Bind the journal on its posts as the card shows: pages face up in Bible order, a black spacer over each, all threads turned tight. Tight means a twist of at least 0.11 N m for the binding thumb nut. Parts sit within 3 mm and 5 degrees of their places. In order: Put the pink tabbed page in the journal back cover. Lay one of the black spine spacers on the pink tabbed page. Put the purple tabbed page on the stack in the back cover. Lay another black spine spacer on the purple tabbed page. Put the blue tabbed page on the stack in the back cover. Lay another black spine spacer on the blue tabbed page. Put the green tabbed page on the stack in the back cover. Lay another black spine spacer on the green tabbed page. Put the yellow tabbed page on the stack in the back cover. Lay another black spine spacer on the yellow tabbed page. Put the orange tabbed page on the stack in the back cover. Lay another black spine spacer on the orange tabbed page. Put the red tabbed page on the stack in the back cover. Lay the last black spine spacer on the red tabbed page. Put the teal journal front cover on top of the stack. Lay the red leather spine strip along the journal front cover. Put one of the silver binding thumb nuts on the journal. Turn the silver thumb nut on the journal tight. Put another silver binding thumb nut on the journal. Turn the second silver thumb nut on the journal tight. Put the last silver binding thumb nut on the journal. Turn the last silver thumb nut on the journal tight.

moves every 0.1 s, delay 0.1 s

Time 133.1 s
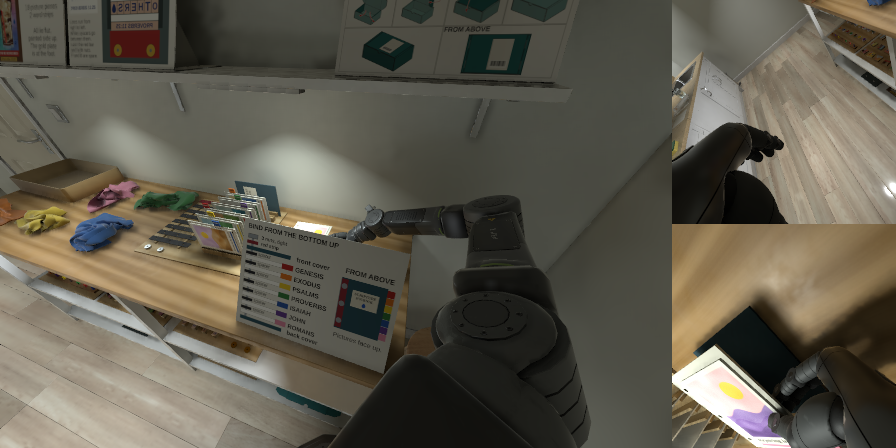C538 R487638395401505509506600502000t516539624i524554625m507554626r490543556l478542551e579571340 L381569216500600500596500471096t515512623i521394624m504394625r487393622l472396602e396554138 E457539

R497501501
R497501501
R497501501
R498502500
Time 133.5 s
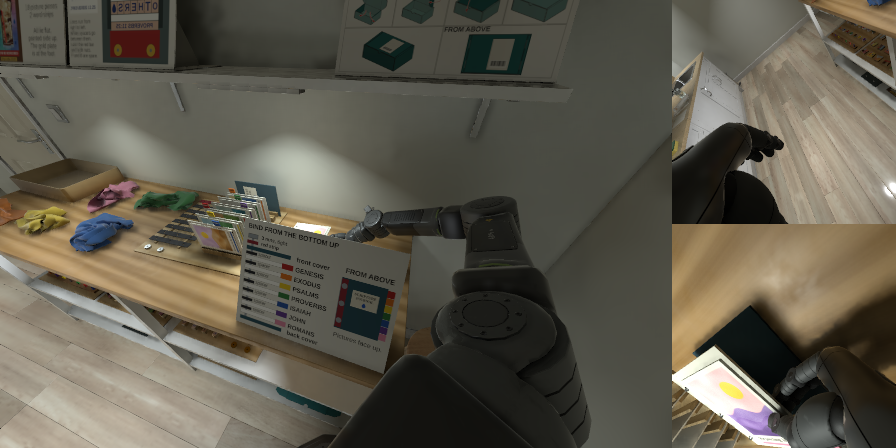C538 R486639395401506509506600501000t516539624i524554625m507554626r490543556l478542551e578572340 L381569216500600500596500471096t515512623i521394624m504394625r487393622l472396602e396554138 E457539

R500503500
R500503500
R500503500
hold
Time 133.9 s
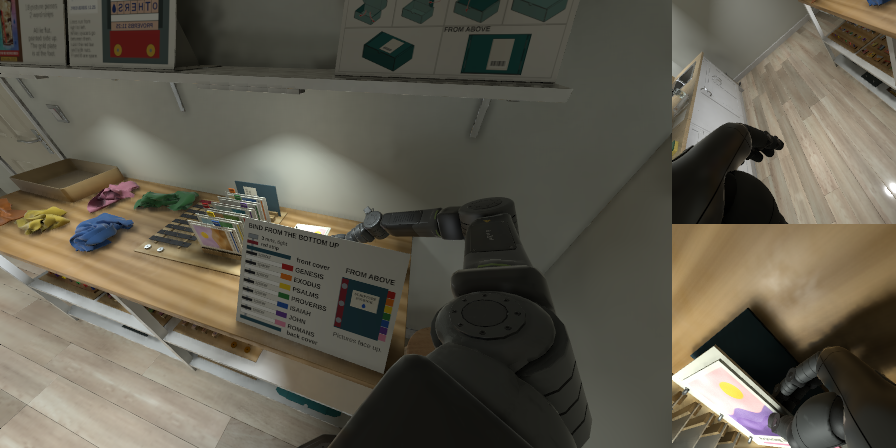C538 R486640396401506509506600501000t516539624i524554625m507554626r490543556l478542551e578572340 L381569216500600500596500471096t515512623i521394624m504394625r487393622l472396602e396554138 E457539

hold
hold
R499502500
R499505500499500499500
R498505499498500497500
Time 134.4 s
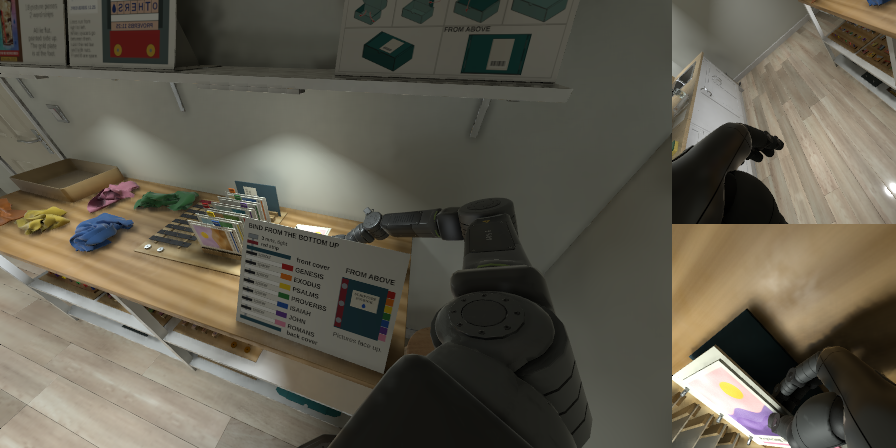C538 R486641396401506509506600502000t516539624i524554625m507554626r490543556l478542551e578573340 L381569216500600500596500471096t515512623i521394624m504394625r487393622l472396602e396554138 E457539

R498503500498500494500
R498502500498500493500i498491497m498490495
R498502501498500493500
R498502501498500494500
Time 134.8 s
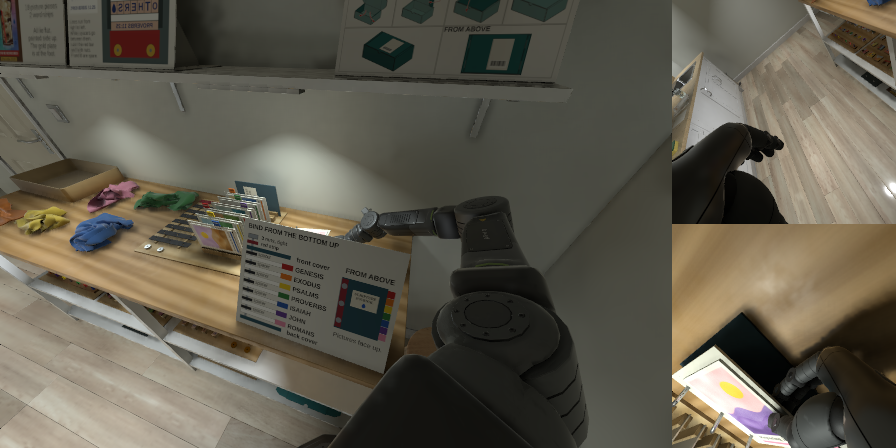C538 R486643395401512509512599499000t516539624i524555626m507554626r490543556l478542551e576572341 L381569216500600500596500471096t515512623i521394624m504394625r487393622l472396602e396554138 E457539

R498502501498500494500
R498502500499500495500
R499501500499500496500
R499500500
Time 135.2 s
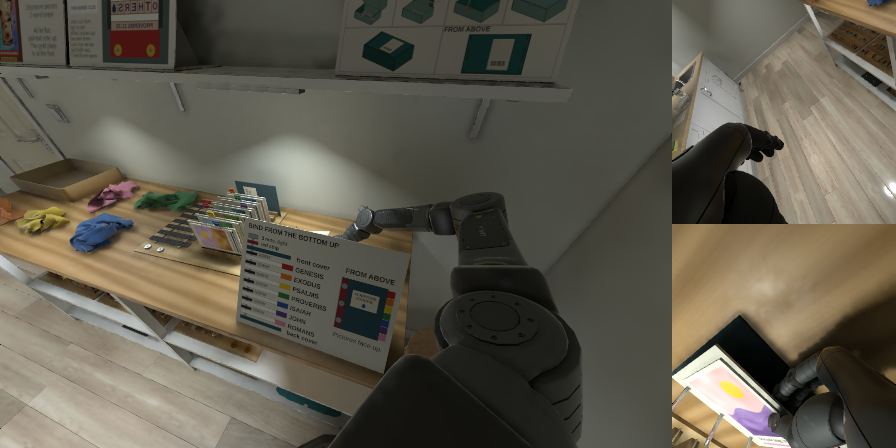C538 R485644396403521508521598496000t516539624i525555626m506554626r490543556l478542551e573571343 L381569216500600500596500471096t515512623i521394624m504394625r487393622l472396602e396554138 E457539

hold
hold
R500499500500500498500t502516494i498493497m499493497
R500500500499500495500t500505498i499498499m500498499
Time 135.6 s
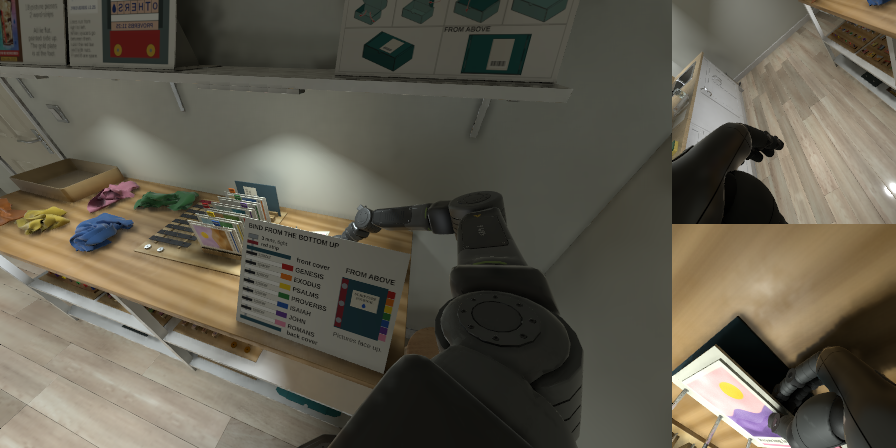C538 R485644396403522508522597496000t516539624i525554626m506554626r490543556l478542551e573571343 L381569216500600500596500471096t515512623i521394624m504394625r487393622l472396602e396554138 E457539

R500500500497500491500t500499500i500501500m500501500
R500500499495500487500t500499500i500501500m500501500
R500500500495500484500t500498500i500502500m500502500
R500500500495500482500t500498500i500502500e482489509
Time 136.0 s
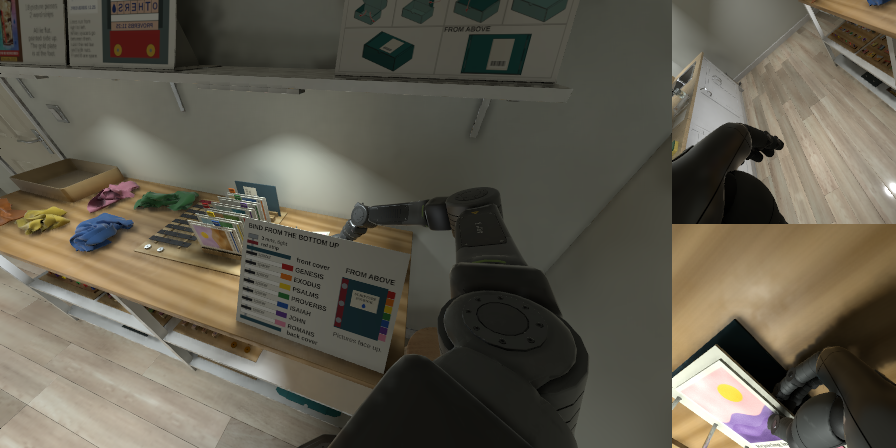C538 R486645396406533507533594492004t516537625i525556626m506556626r490543556l478542551e571569344 L381569216500600500596500471096t515512623i521394624m504394625r487393622l472396602e396554138 E457539

R501501500494500481500t500495500i500506500m500506499r500499501l500499501
R502501499494500481500m500506499r500499502
R503502499495500482500i499503500m500505499r500498506l501498505
R505501498496500485500t499499500m500503499r500499504l501499504
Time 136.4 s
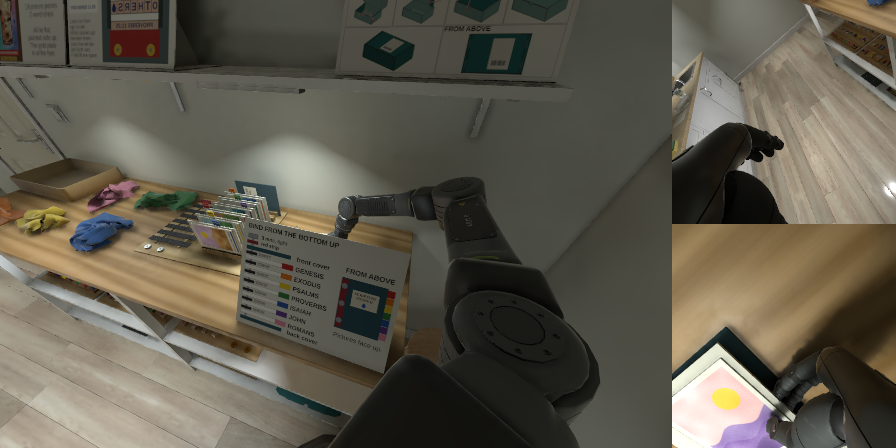C539 R487646395418556504555582485013t516533624i525561626m506561626r490542557l478541551e563565348 L381569216500600500596500471096t515512623i521394624m504394625r487393622l472396602e397554138 E457539

R513494496497500489500t499494500i499506500m500507499r500497504
R518485493499499492500t499493500i500507499m500506500r500499505l501499503
R506470494503495494500t500494500m500504501
R487460496506491493500l501499503
